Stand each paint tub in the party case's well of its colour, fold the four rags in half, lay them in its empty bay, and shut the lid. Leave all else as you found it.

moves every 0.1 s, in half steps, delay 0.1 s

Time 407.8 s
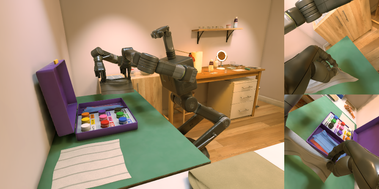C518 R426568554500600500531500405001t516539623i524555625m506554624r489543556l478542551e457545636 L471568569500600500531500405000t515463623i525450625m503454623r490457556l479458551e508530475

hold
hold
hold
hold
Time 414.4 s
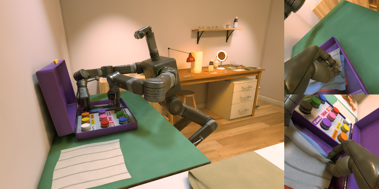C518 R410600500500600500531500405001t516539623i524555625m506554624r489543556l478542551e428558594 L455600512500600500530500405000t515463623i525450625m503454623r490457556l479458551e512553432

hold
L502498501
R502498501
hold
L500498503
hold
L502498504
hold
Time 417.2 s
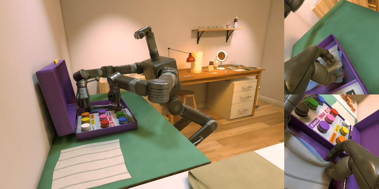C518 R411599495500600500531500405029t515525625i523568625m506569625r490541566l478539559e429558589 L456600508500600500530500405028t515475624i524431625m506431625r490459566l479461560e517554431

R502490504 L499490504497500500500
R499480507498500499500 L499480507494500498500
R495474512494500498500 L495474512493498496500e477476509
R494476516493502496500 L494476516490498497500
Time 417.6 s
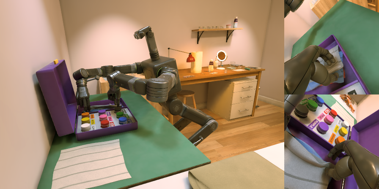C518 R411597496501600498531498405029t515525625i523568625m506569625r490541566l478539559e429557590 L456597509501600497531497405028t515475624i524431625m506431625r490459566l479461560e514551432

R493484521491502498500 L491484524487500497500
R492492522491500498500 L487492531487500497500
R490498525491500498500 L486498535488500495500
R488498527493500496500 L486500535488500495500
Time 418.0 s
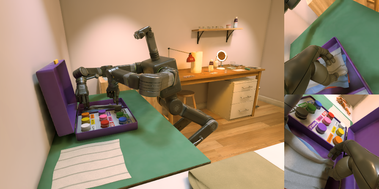C518 R409595499502600492530492405029t515525625i523568625m506569625r490541566l478539559e427559596 L453595514504599488531488406028t515475624i524431625m506431625r490459566l479461560e505547436

R490500525493500496500 L488500534487500497500
R493504521491500498500 L490502528487500497500
R496508515 L493506521
R497510510e499504507 L497510510
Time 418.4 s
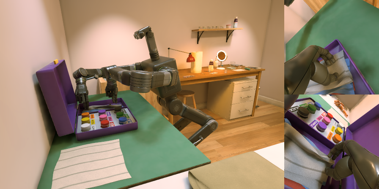C518 R407596503504599487530487405029t515525625i523568625m506569625r490541566l478539559e426562601 L451596519506598480530479407028t515475624i524431625m506431625r490459566l479461560e496544441

R501514506e499502502 L499512504
R502514504 L500512503500500500500
R502516501 L502514504
R500514503 L500514503
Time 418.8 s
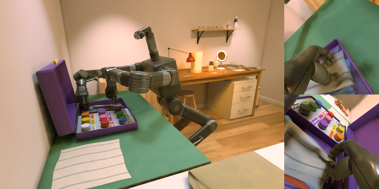C518 R407599504504599487530487405029t515525625i524568625m506569625r490541566l478539559e426563602 L451599519507598480530479407028t515475624i524431625m506431625r490459566l479461560e495546441

R502514501 L502514501
R502514501 L502512501
R502508501 Le499496502
Ri500499500
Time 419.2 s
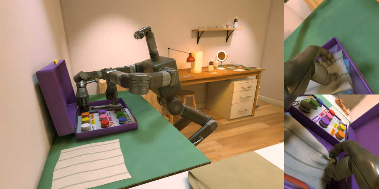C518 R407602503504599487530487406029t514525624i524569625m506569625r490541566l478539559e426564602 L451602519507598481530479407028t515475624i524431625m506431625r490459566l479461560e495547441

Rt501500500
hold
L502498501
Rm500499500
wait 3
R503500503t501499500i501500500m500501500 L502500501
Rt501492500i501507500m500507500 L502502501
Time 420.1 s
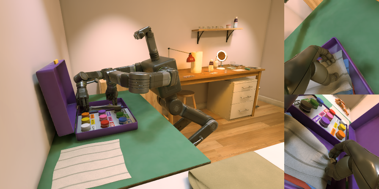C518 R407602504504599487530487405028t515525624i524568625m506568625r490541566l478539559e426564602 L451602519507598481530479407028t515475624i524431625m506431625r490459566l479461560e495546441

Rt501485500i500514500m500514500 L503500503
Rt501477499i500521499m500521499 L507498504i500500501m500501500
R503498503t500475498i499519499m500516500 L507498504
Rt500478498i500509500m500508500 L507500504
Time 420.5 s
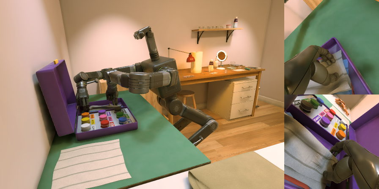C518 R407602504504599487530487405067t516506624i524588625m506588625r490541566l478539559e426564602 L451602520507598481530480407028t515475624i524432625m506432625r490459566l479461560e496546441

R502498504t500485498i500501500 L507500504
R502498504 L509498505
R505498504t499499499 L507498504
Rt499503500 L507498504
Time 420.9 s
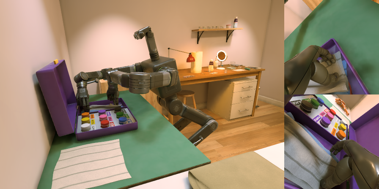C518 R407603504504599487530487405082t516493622i524589625m506590625r490541566l478539559e426565603 L453602520506598481530480407028t515475624i524432626m506432625r490459566l479461560e496546441

R504496501t499505501 L507500504
R504496501t500507501 L509498505
Rt500507501 L507498504
R503496503t500507501 L507498504
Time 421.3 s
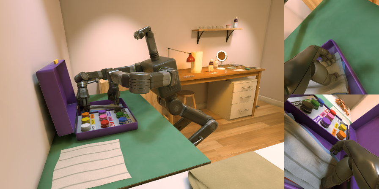C518 R408602504504599487530487405075t515499623i524589625m506590625r490541566l478539559e426565603 L454602521506598481530480407028t515475624i524432626m506432625r490459566l479461560e496546441

R505496504t500506500 L507500504
Rt500505500 L507498504
Rt501504500 L506498502
Rt500501501 Li500500499
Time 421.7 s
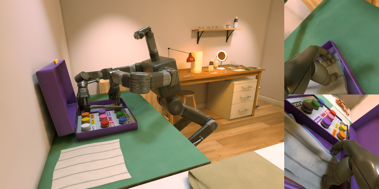C518 R408602504504599487530487405069t515506623i524589625m506590625r490541566l478539559e426564603 L455602521506598481530480407028t515475624i524432626m506432625r490459566l479461560e496546441

Rt500499501
hold
Li500499500
Rt500499500 Li500500501
Lm500499501
R502498504
Rt500499500
hold
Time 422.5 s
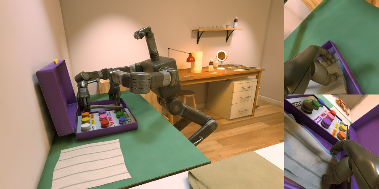C518 R408602505504599487530487405070t515504624i524589625m506590625r490541566l478539559e426565604 L455602521507598481530480407028t515475624i524432626m506432626r490459566l479461560e496546441

hold
Rt500499500
R500494503t500501500i500498500m500499500 L502494501t500505500i500494500m501494500
R500486503t500507501i500495501m500497500 L503486500t500511500i500487499m501487499
R503478503500498500500t500502500i500497500m500498500 L501478498502500501500t500516500i500480499m501479499
R503474503t500505500i500496500m500498500 L503474497503500503500t500514500i500486500m500486500
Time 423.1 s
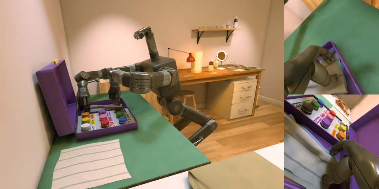C518 R408600505504599487530487406063t515508625i524586625m506588625r490541566l478539559e426564604 L455600520506598481530480407049t515484625i524420625m507420625r490459566l479461560e497546440

R503470503t501510499i499494500m500495499r500500498l501501498 L502470494504500501500i500493500m499494500
R503470503503500500500t500499500i500501500m500499500r500500501l501500500 L502470494504500501500
R503464505504500501500 L502464488506500502500i500501500
R502456510509500502500e501464493 L505456481510500503500
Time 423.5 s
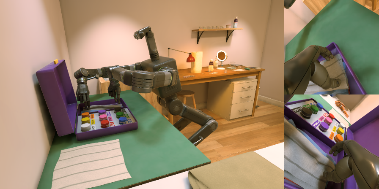C518 R408594505504599489531489406060t515510625i524585625m506586625r490540566l479539559e426560603 L455594519505599485531484406064t515493624i524413625m506413625r490459566l479461560e501545438

R507450514509500502500l500500501e500458497 L504450470513500506500
R513452519509500502500 L502450457513500506500
R519460524506500502500 L498458439510500503500
R524468527503500503500 L494470422509500502500e557510477
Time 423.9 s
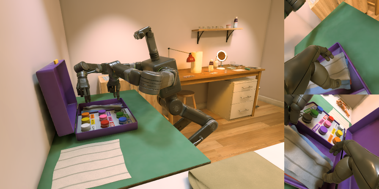C518 R410585509502600495531494405064t515507625i524586625m506586625r490540566l479539560e425553604 L455585510501600493531493405064t515493624i524414625m506413625r490459566l479461560e511546433

R530474530503500503500 L490478409507500501500e559508479
R534480531504500501500 L488480405507500501500
R539482532 L485482402506500502500
R541482531503500500500 L478482404506500502500
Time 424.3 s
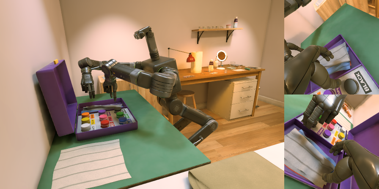C518 R417581515501600497531497405064t515507625i524586625m506586625r490541567l479539560e425550611 L453581490500600499531500405064t515493624i524414625m506414625r490459566l479461560e523548429

R554486532 L461486419
R570492532e501492537 L436492437
R580496529e502490535 L419498454
R581498528e503490528 L417500463
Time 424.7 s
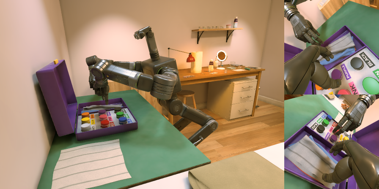C518 R430579521501600498531498405064t515507625i524586625m506586625r490541567l479539560e425548619 L441579476500600502531502405064t515493624i524414625m506414625r490459566l479461560e517549431

R575498523e502492523 L425500469
R562500520e503494515 L435500475499500502500
R547500515 L450500482
R532498511 L466498488
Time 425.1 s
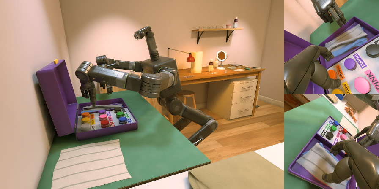C518 R443579524501600498531498405064t515507625i524586625m506586625r490541567l479539560e426546624 L427580469499600502531502405064t515493624i524414625m506414625r490459566l479461560e506548435

R521498507 L481498495
L491496498
R503498503
L502496501500500500500
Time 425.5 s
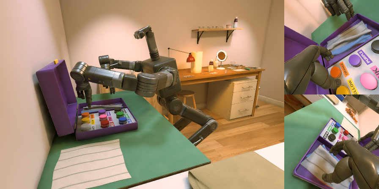C518 R445580525501600498531498405064t515507625i524586625m506586625r490541567l479539560e426546624 L424580468499600501531501405064t515493624i524414625m506414625r490459566l479461560e503548437

hold
L502498504
hold
B500505500
B500513500
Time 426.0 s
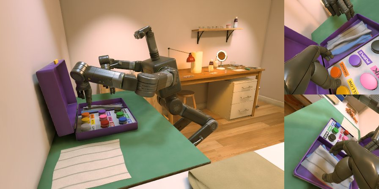C518 R445580525501600498531498405064t515507625i524586625m506586625r490541567l479539560e426546623 L424580468499600501531501405064t515493624i524414625m506414625r490459566l479461560e504548436

B500522500
B500531500
B500539500
B500546499
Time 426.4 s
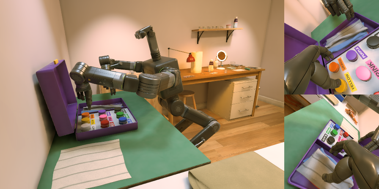C518 R448580515501600498531497405064t515507625i524586625m506586625r490541567l479539560e430546611 L427580459500600501531501405064t515493624i524414625m506414625r490459566l479461560e507548424

B500552499
B501557499
B501561500
B500564500
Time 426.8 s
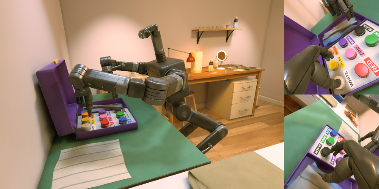C518 R455580493501600498531498405064t515507625i524586625m506586625r490541567l479539560e437546589 L434580437499600501530501405064t515493624i524414625m506414625r490459566l479461560e514548401

B500566500
B501566499
B501565499
B500562499
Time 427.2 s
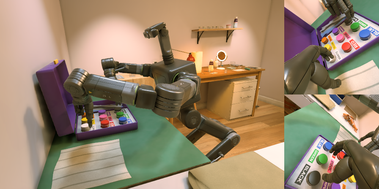C518 R464580466501600498530498405064t515507625i524586625m506586625r490541567l479539560e446546562 L443580409499600501530502405064t515493624i524414625m506414625r490459566l479461560e522548374

B500558500
B500553500
B500548500
B500540499
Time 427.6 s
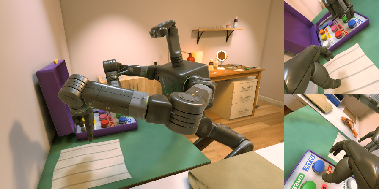C518 R471580443501600498530498405064t515507625i524586625m506586625r490541567l479539560e453546540 L450580386499600502530502405064t515493624i524414625m506414625r490459566l479461560e529548352

B500532500
B500524500
B500516500
hold
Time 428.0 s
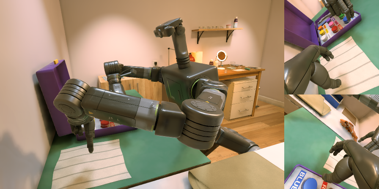C518 R475580430501600498530498405064t515507625i524586625m506586625r490541567l479539560e456546530 L454580374499600502530502405064t515493624i524414625m506414625r490459566l479461560e532548341

hold
hold
hold
hold
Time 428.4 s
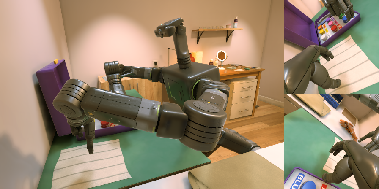C518 R475580430501600498530498405064t515507625i524586625m506586625r490541567l479539560e456546529 L454580374499600501530501405064t515493624i524414625m506414625r490459566l479461560e532548341

hold
hold
hold
R499502494 L493502505
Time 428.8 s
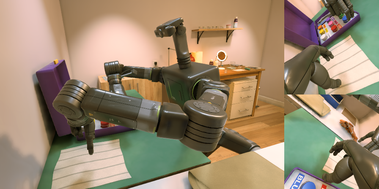C518 R475580430501600498530498405064t515507625i524586625m506586625r490541567l479539560e456546529 L454580373499600501530502405064t515493624i524414625m506414625r490459566l479461560e533548341

R498508483 L484506507
R494516466 L471514510
R490520456 L460520514
R489526441 L448526516
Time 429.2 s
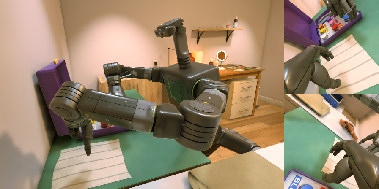C518 R474582425501600498530498405064t515507625i524586625m506586625r490541567l479539560e456548523 L449582374500600502530502405064t515493624i524414625m506414625r490459566l479461560e527549344

R486530432 L438530519
R487534425 L434534521
R487536425e507514425 L434534521
R486532429 L437530520
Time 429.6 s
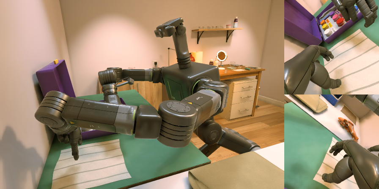C518 R471589410502600499530498405064t515507625i524586625m506586625r490541567l479539560e456551508 L436589378500600502530502405064t515493624i524414625m506414625r490459566l479461560e514552354

R488528436499500502500 L444528518499498502500
R491526451 L456528516
R494526464 L467524512
R496526476499500502500 L480524509
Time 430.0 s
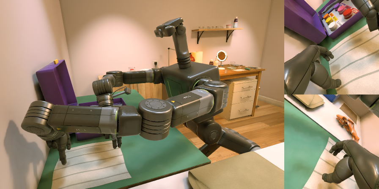C518 R468596397501600499531498405064t515507625i524586625m506586625r490541567l479539560e458555497 L425596380500600502531502405064t515493624i524414625m506414625r490459566l479461560e504554365

R500528484 L489526507
R499526492 L495528506
R499524494 L496524505
R501518498 L499518504
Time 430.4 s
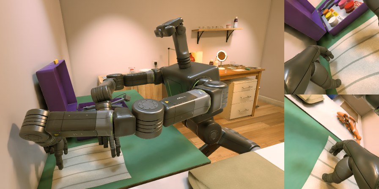C518 R468602394501600499531498405064t515507625i524586625m506586625r490541567l479539560e459558494 L422602381500600502531502405064t515493624i524414625m506414625r490459566l479461560e502557369

R502514501 L502512504
R502510501 L502510504
R502510501 L503510503
R502510501 L503510503
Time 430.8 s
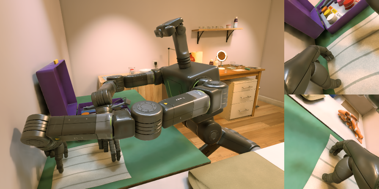C518 R468605393501600498531498405064t515507625i524586625m506586625r490541567l479539560e459560494 L421605381499600501531502405064t515493624i524414625m506414625r490459566l479461560e502558369

R500510503 L503510503
R500506503
hold
R500504503
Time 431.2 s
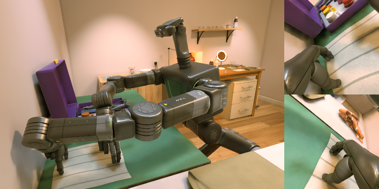C518 R468606393500600498531498405064t515507625i524586625m506586625r490541567l479539560e460561494 L422606381499600501531501405064t515493624i524414625m506414625r490459566l479461560e501559369

Lt500499500
hold
Rt500505500i500494500m500494500 Lt500494500i500506500m500506500
Rt500511500i500488500m500489500 Lt500489500i500511500m500511500
Rt500511500i500487500m500488500 Lt500488500i500512500m500512500
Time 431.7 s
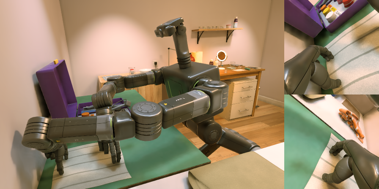C518 R468606393500600499531499405058t515508625i524581625m506581625r490541567l479539560e460561494 L422606381499600501531501405059t515492624i524419625m506417625r490459566l479461560e501559370

Rt500512500i500488500m500488500 L503502503503500500500t500488500i500512500m500512500
Rt500499500i500488500m500488500 Lt500502500i500512500m500512500
R503504500496500499500t500500499i500495500m500494500 Li500511500m500512500
Rt501516499i499495499m500495498r500500498l500500499 Lt501493499i500502499m500502499
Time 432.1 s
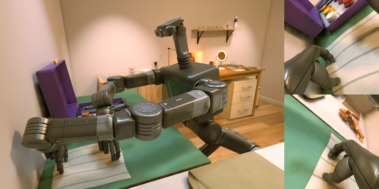C518 R468606393500600498531498405044t515508624i524566625m506567626r490541567l479539560e460561494 L422606382499600502531502405042t515490625i524434626m506432626r490459566l479461560e501559370

R500504503t502533494i498490496m500490495r500500497l500500497 Lt502475496i499507497m500507496r500500497l500500498
Rt504544489i498484494m499485493 L504504501502500501500t503461491i498513495m499512494
Rt503540489i498485496m499486495r500500497l501500497 Lt503460489i498516495m499515494l501500497
Rt503522492i499488497m499489497r500500497l501501497 Lt502474490i498514496m500513496r499500497
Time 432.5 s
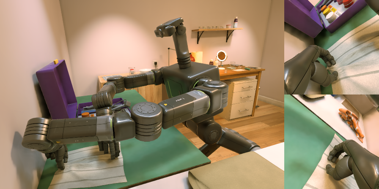C518 R468607393501600498531498405000t517544617i522554621m505554619r490540563l479539557e459561494 L421607381499600502531503405002t517461619i522444622m505442621r491459564l479461557e502559369

Rt498484507i502508504m501509506r500500503l500500503 Lt502483493i499511497m500510497l501499498
R502496504498500499500t499487506i501508503m501508505 Lt502483493i498512497m500510498r500500497l500500498
Rt498487506i501509503m501511505r499500503 Lt501484494r500500497l500500498
Ri501508503r499500501 L503502503501500498500t501488496i498510498m500507499l500500498
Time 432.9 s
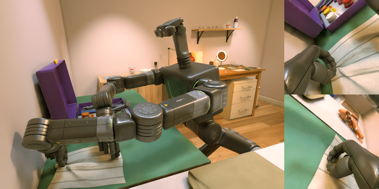C518 R468607393501600497531497405009t516535622i523560624m506560624r490540566l479539559e459562495 L422607382499600503531503405000t516460620i522446623m506447622r490459560l479460555e502559369

Rt499494503 Lt500492498i500508498m500505499r500499497l500499498
Rt499494502i501504501 Lt500496500i500507499m500503500l500499498
Rt499493502i501504501 Lt500499501i500505500m499502501r500499497l500499498
R500498503t499492502 L503498503500500500500t500498500i499505499m499503500l500499498
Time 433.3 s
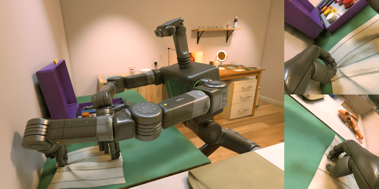C518 R468606393501600497531496405013t515535624i524564626m506563625r490540566l479539560e459561495 L422606382499600504531504405000t516462622i523448624m506447624r490459557l478459552e501559370

Rt499491502 Lt500496499i499506499r500499498
Ri500501500 Lm500504499
R500500503t499493501i500498499 Lr499498499
Ri499497499 Lt500494499
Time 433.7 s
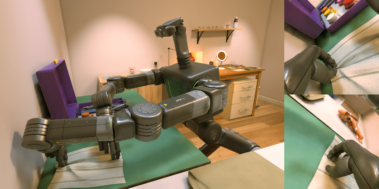C518 R468606393501600497531497405017t515531625i524564626m506563625r490540566l479539560e459561495 L421606382499600504531504405000t516463623i523449625m506449624r490457555l478458551e501559370

Rt500494501 Lt500496500
R500496503t500489500i500504500m500505500 Lt500491498i499506498m500504498r500500501l501500501
R500486500t500482500i500510500m500511500 Lt501484494i498510496m499508496
R500482497t500476498i500515500m500515500 Lt501481492i497512495m499510495
R501486496t500483499i500517500m500517500
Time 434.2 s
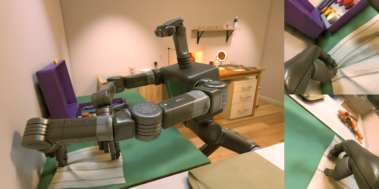C518 R468604393501600497531497405042t515515625i524572626m506572625r490540566l479539560e459560494 L421606382499600504531504405000t516462623i524449625m505450624r490457557l478458552e501559370

R500494497t500488499i500517500m500517500 Lr500500499l500500499
R498498496t500496500 Li497513495
R498498496
R501498496
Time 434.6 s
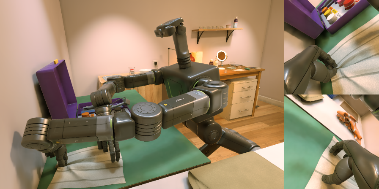C518 R468604392501600497531497405070t515504624i524588626m506589625r490540566l479539560e460560493 L421606382499600504531504405000t516462623i524450626m505451624r490457556l478458551e501559370

R501496496 Lt502481493m500509496
R501496496
R500496497 Lt502480492
R500498497 Li496513495m498510495
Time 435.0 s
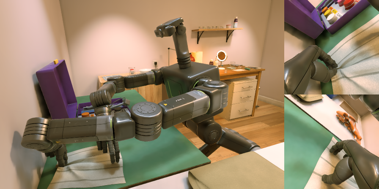C518 R467604390501600497531497405070t515504624i524589626m506589625r490540566l479539560e460560491 L421606382499600504531504405000t516462623i524450626m508451625r490457556l478458551e501559370

R500498497 Lt502479492
R500498497
R500496497 Li496513494m497510495
R501496496 L503504500t502478491i496514494
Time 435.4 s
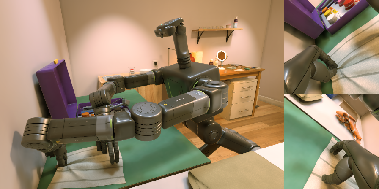C518 R467603389501600497531497405070t515504624i524589626m506589625r490540566l479539560e461560490 L421606382499600504531504405000t515462624i523450626m508452625r490457556l478458551e501559370

hold
R501498498
hold
hold
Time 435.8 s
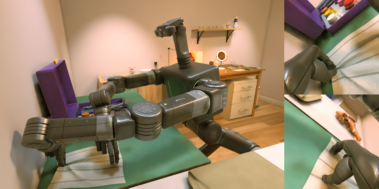C518 R467603389501600497531497405070t515504624i524589626m506589625r490540566l479539560e461560490 L421606382499600504531504405000t514463624i518450625m507452625r490457556l478458551e501559370

hold
L504496498
L505488497
L507482495
L508476499
